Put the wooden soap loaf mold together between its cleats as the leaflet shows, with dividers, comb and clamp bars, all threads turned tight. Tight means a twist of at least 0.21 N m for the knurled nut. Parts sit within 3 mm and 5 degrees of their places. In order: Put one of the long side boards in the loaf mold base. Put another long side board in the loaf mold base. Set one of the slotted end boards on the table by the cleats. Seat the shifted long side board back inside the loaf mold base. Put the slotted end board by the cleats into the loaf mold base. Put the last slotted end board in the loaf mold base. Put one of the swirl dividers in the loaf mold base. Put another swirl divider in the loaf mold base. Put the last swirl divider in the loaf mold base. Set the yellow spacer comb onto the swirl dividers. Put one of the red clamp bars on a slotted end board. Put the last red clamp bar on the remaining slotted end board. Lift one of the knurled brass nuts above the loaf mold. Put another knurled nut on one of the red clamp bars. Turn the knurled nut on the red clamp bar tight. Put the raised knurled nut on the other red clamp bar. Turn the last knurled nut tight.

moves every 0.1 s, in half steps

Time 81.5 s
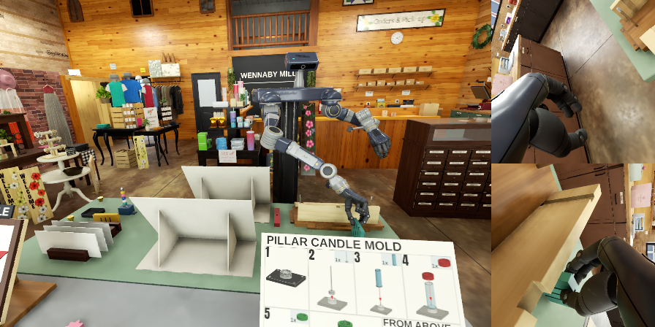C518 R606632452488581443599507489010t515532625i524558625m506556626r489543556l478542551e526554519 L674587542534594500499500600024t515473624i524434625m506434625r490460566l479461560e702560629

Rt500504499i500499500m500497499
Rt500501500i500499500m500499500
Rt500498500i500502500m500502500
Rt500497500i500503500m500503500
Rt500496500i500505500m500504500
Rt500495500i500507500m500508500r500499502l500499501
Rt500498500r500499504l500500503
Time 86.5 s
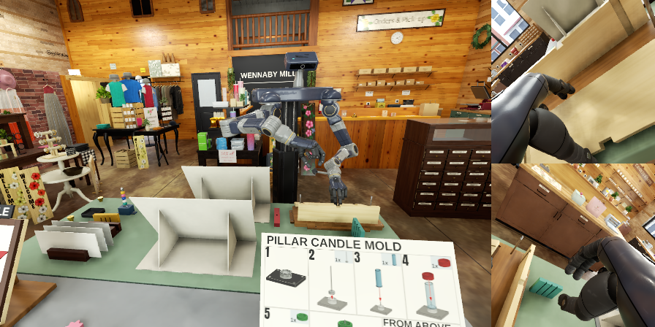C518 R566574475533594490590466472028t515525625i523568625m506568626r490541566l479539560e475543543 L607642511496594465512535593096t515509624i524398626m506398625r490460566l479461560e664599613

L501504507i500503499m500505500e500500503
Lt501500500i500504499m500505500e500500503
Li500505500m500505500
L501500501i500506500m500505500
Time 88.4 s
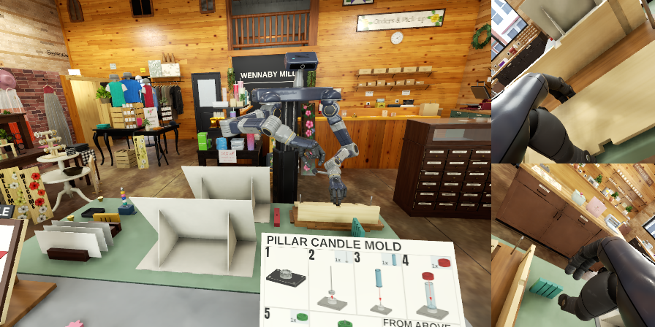C518 R566574475533594490590466472028t515525625i523568625m506568626r490541566l479539560e475543543 L606642512495594466513534593081t514507624i523411625m506411625r490459558l479460553e665599613

L500494497
L501488499500500500500r500499499l500499499
L500480500
L500474500
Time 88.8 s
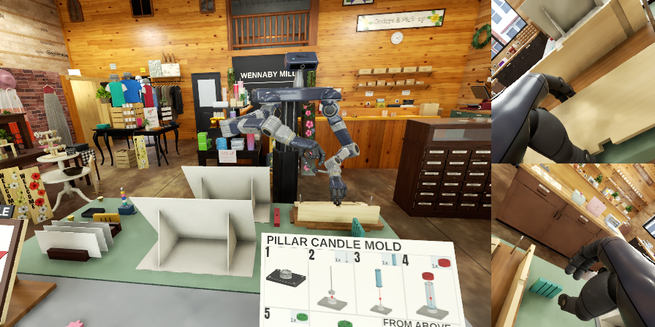C518 R566575475533594490590466472028t515525625i523568625m506568626r490541566l479539560e475543543 L606640511495594466513534593080t514506624i524410625m507410625r490458556l478459551e665599612

L501466501i499515500r499499499l500499500
L500456500
L499450499
L499446496
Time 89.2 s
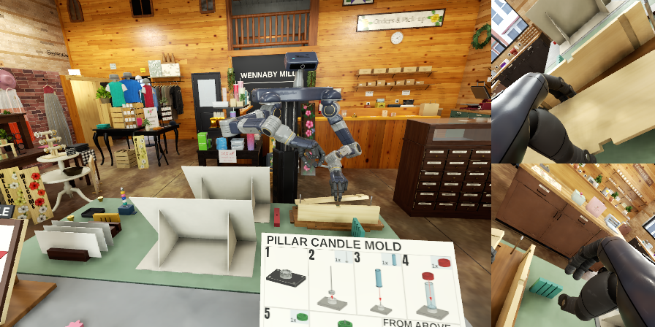C518 R566574475533594490590466472028t515525625i523568625m506568626r490541566l479539560e475543543 L606630510496594466513534593080t514505624i524410625m507410625r490458556l478458551e667597609

L500440494
L500436494
L500434497e517480465
L500434497
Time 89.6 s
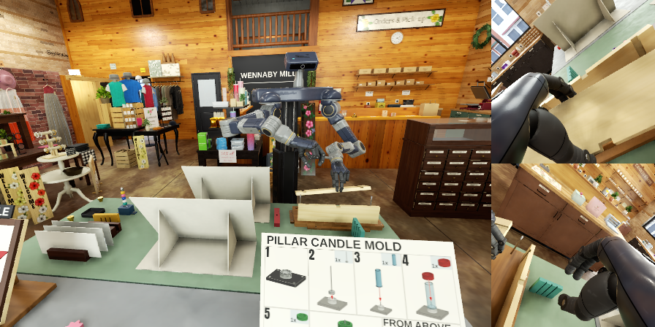C518 R566574475533594490590466472028t515525625i523568625m506568626r490541566l479539560e475543543 L606617509496594466513534593080t514505624i524410625m507410625r490458556l478458551e670594603

L502434496
L500434497t503468502r500499500
L500434497
L500438497e513472461
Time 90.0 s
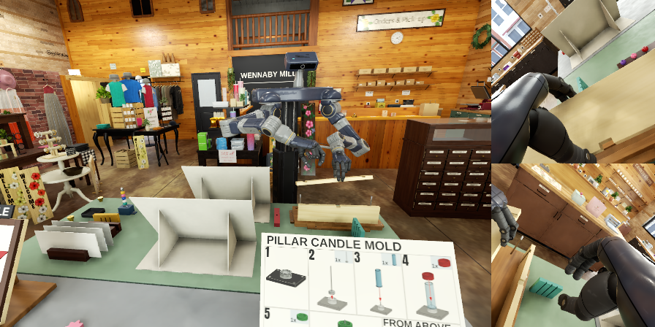C518 R566574475533594490590466472028t515525625i523568625m506568626r490541566l479539560e475543543 L606603507495594466513534593080t515505625i524410625m507409625r490457556l478458551e672590596

L500450497
L501462499
L501478501
hold
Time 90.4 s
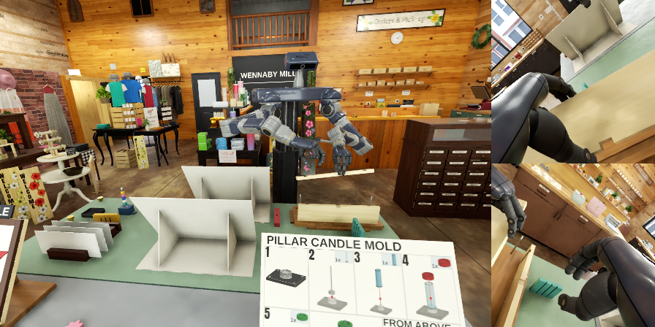C518 R566574475533594490590466472028t515525625i523568625m506568626r490541566l479539560e475543543 L606597507496594466513534593080t515505625i524410625m507409625r490457556l478458551e673586590

hold
hold
L504498502504496507500
L508498503511492512500
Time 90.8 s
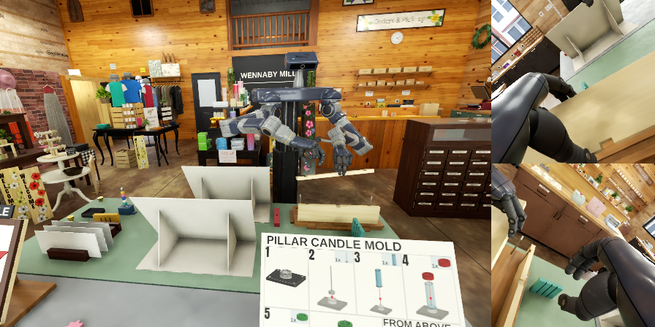C518 R566574475533594490590466472028t515525625i523568625m506568626r490541566l479539560e475543543 L606597507493595468510532594080t515505625i524410625m507409625r490457556l478458551e673586590

L510498505515488516500
L513498505519484521500
L514500506522482524500
L514498506523482525500
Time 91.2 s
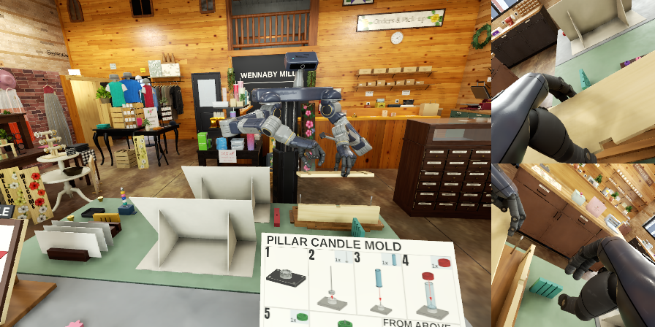C518 R566574475533594490590466472028t515525625i523568625m506568626r490541566l479539560e475543543 L608597508481596481494518598080t515505625i524409625m507409625r490457556l478458551e671587590

L514498506523482525500
L515500505523480522500e500496492
L515500505523480522500e500494492
L515498505522482524500e499498496
